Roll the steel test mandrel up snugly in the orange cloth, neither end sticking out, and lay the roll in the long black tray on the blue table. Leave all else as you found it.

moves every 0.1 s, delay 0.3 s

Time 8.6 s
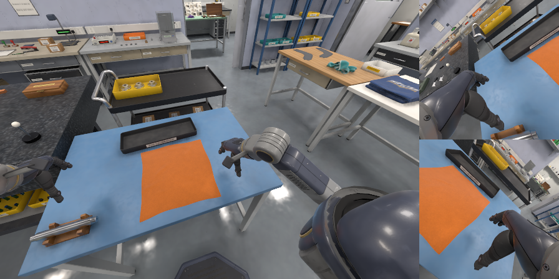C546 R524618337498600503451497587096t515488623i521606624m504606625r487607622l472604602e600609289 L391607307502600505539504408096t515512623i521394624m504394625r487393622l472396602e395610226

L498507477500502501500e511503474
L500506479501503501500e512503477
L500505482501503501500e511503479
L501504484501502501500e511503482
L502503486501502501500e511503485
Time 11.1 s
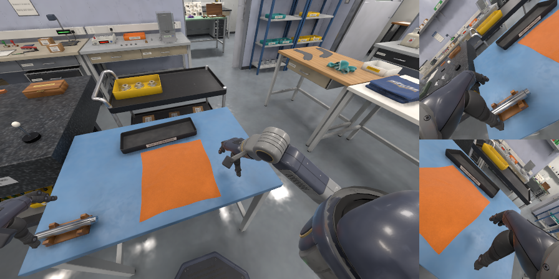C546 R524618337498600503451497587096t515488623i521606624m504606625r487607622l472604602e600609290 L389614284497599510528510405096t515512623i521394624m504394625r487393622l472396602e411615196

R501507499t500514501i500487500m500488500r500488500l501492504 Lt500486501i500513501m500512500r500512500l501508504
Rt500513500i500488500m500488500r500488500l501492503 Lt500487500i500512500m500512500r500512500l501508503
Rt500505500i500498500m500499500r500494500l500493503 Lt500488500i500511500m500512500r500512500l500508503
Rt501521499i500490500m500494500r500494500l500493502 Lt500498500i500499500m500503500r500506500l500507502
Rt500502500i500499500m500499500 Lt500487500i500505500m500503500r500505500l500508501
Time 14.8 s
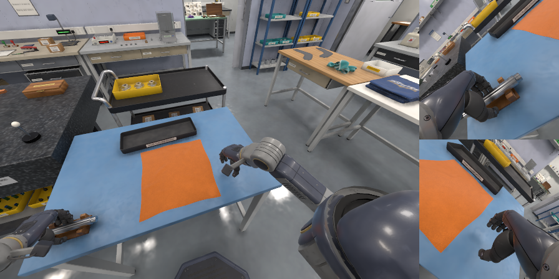C546 R523627336498600503451496587059t515510624i521583625m504584625r488584622l473587610e599613282 L388638284497599511527511404035t515484624i521432625m504434626r488431622l472425610e445635218

Lt500495500i500502500m500502499r500508500l500500499
Lt501485498i500505498m500504498l500501500
Lt502476495i500510496m500507497r500504498l500501500
Lt502472493i499512495m500508496r501506497l500502500
Li499511496
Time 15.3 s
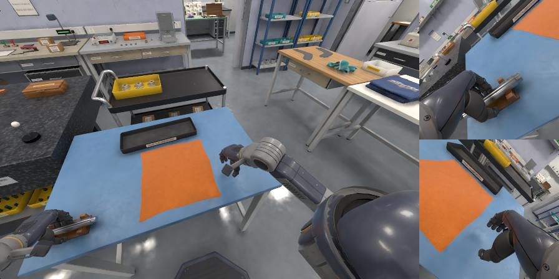C546 R523627336498600503451496587059t515510624i521583625m504584625r488584622l473587610e599613282 L388638284497599511527511404031t515484625i521438626m504438626r487438622l472427609e445635218

L500498499m500506498r500503499l500501500
L500490500e491498499
L501481501r500502499l500502500e484497499
L503473501t501481495i500512496m501508498e478496500
L510470505500500500500t501482495i500513496e480497505
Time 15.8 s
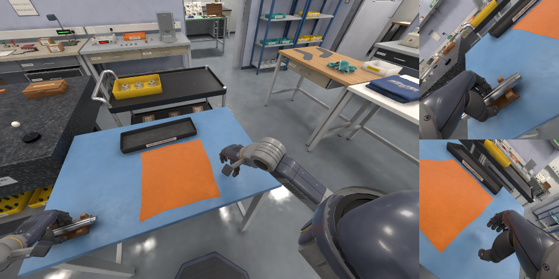C546 R523626336498600503451496587059t515510624i521583625m504584625r488584622l473587610e599613282 L388638284497599510527511404025t516481624i520440624m504442624r488442621l472427609e444635218

L525478516i499514496l500501500e491499508
L537489525t501480494i499514495m500508497e501501508
L542497529499500500500e505503507
L543500529e505502506
L543500529e500500506
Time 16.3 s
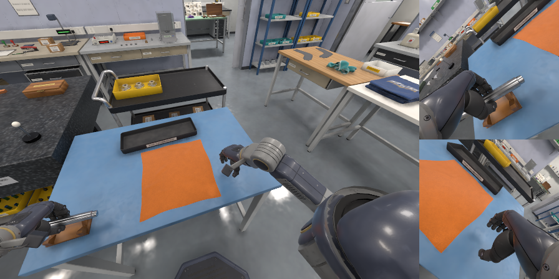C546 R524627336498600503451496587059t515510624i521583625m504584625r488584622l473587610e600614282 L394627288497599510527511404013t515472623i521442625m504445625r488443621l472428609e437634220

R500499499 L543500529500501499500e492499507
L543500529499501499500e484498511
L542501529t504481494i499515495l500501500e477495514
L542501529t504480494i499518494m501507497e473493520
L542500529e473491528
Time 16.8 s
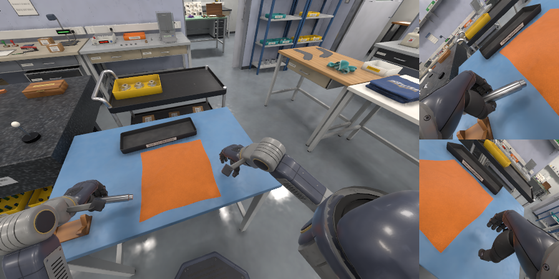C546 R523627336498600503451496587059t515510624i521583625m504584625r488584622l473587610e599613282 L419628306498600509527509404011t514470623i521442625m504447625r488444620l472429609e436634225

L543500529500500499500i499516494m500503500l500502500e476489535
L543501529499500499500m500503500e482488541
L542501529t502487496e489487543
L542501529i498512495l501502500e496485544
L542501529500500499500t502486495i498513495m500502500e502484543
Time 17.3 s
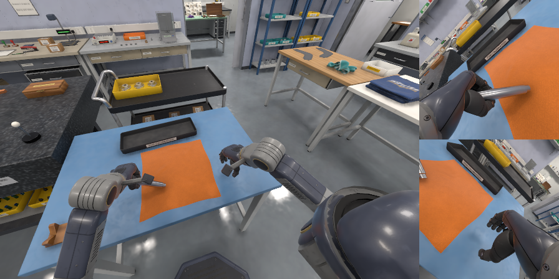C546 R523627336498600503451496587059t515510624i521583625m504584625r488584622l473587610e599614282 L442630323498600507526507404000t516462622i522450624m504454622r488444620l472430609e424629241

L540501526t502485495m500503500e507485540
L534500522i496514494
L523499515500500500500m500502499
L511498507
L502498501
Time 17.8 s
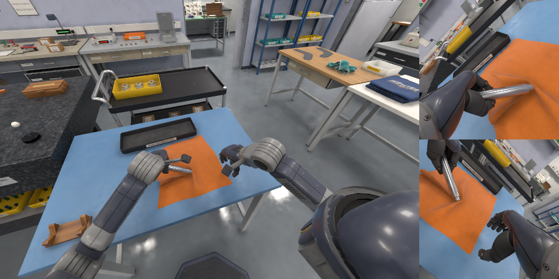C546 R523627336498600503451496587059t515510624i521583625m504584625r488584622l473587610e599613282 L463631337499600506526506404000t517463622i525450625m504456623r488444620l473432609e424622260

hold
hold
hold
hold
L498498498t502486495l500501500
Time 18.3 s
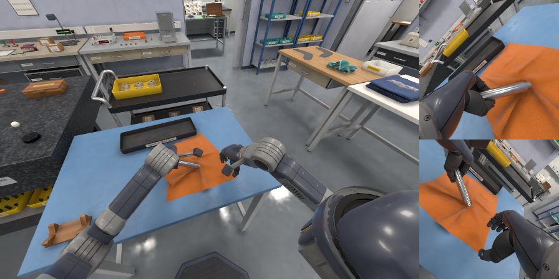C546 R523626336498600503451496587059t515510624i521583625m504584625r488584622l473587610e599613282 L469631342499600505526505404000t516462622i518449625m504457623r488444620l473433609e426619266

hold
hold
hold
L499495499501500497500
L497493498502500494500
L495493497503500490500
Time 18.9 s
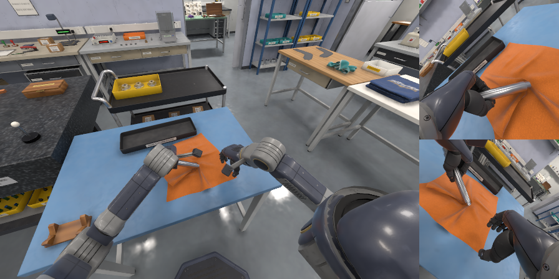C546 R523626336498600503451496587059t515510624i521583625m504584625r488584622l473587610e599613282 L468631342499600505526506404000t516462622i518449625m504457623r488444620l473433609e426620265

L495493497504500486500t501486495l500501500
L495494497505500483500
L496496497506500483500
L497496498505500486500
L498496499503500490500
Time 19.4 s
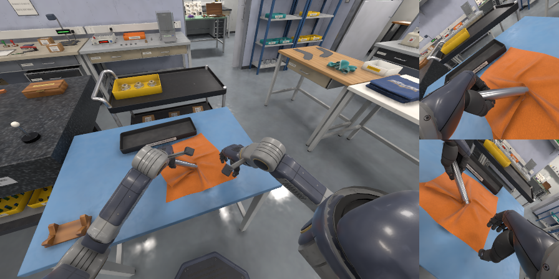C546 R523627336498600503451496587059t515510624i521583625m504584625r488584622l473587610e599613282 L467629342513599510527506404000t515462622i518449625m504457623r488444620l473434609e426623260

L499497499502500494500
hold
hold
Lt501487495i501516493l500501500
L500497500
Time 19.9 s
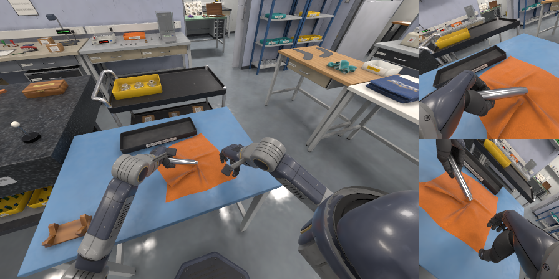C546 R523626336498600503451496587059t515510624i521583625m504584625r488584622l473587610e599613282 L467629342534592517529506404000t515462622i518449625m504457623r488444620l473434609e428628249

L504497508500498500500e495494512
L508497517500495500500t501484495i497512495l500501500e495490522
L513497526500492500500e499486530
L515496533500490499500
L516495535500490499500
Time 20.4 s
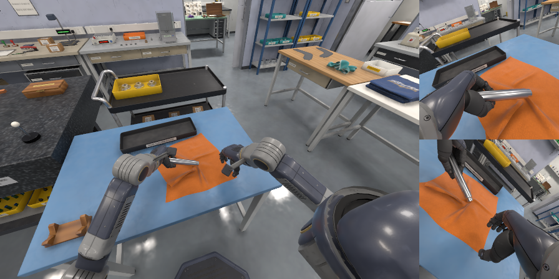C546 R523626336498600503451496587059t515510624i521583625m504584625r488584622l473587610e599613282 L468628343534592517530507405000t515464622i523452624m504457622r488444620l473435609e427627251

L516495535500490499500t503484494i495514493l500501500
L516495535500490500500
L515495534500490500500
L513500529500491499500
L510505523501492499500t503486495l500501500
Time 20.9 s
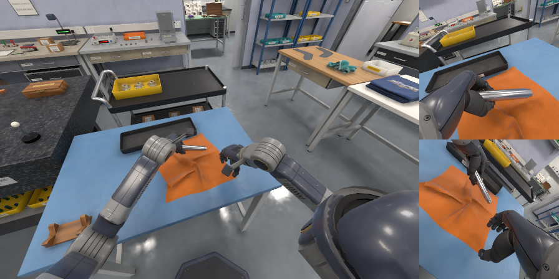C546 R523627336498600503451496587059t515510624i521583625m504584625r488584622l473587610e599613281 L476628361531593522545505411000t514464623i523451625m504457622r488444620l473436609e430618269

L505510513
L501512504
L499513499
L499509498
L499503498
